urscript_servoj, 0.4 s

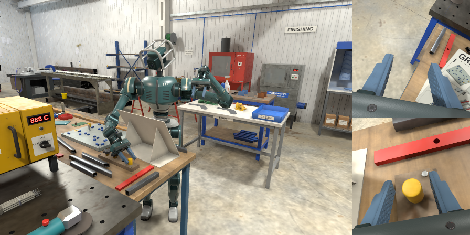R joints 43 17 -31 66 -111 59 -48, 635 -75 52, 40 69 -61, 86 -50 0, 49. L joints 64 62 -21 123 -109 93 34, 473 290 395, 77 -17 -62, -20 -98 2, 49. Torso joints 434. Base. Camera 1700 243 619, -96 -6 -28, -7 100 2
servoj([0.7517, 0.2933, -0.5443, 1.1494, -1.9338, 1.0380, -0.8312]) # right
rq_move(142) # right
servoj([1.1236, 1.0880, -0.3725, 2.1528, -1.8978, 1.6278, 0.5914]) # left
rq_move(141) # left
set_torso([0.434])
set_base([0.000, 0.000, 0.0000])

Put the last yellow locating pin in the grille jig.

servoj([0.7493, 0.2907, -0.5454, 1.1391, -1.9324, 1.0312, -0.8402]) # right
set_base([0.000, 0.000, 0.0001])
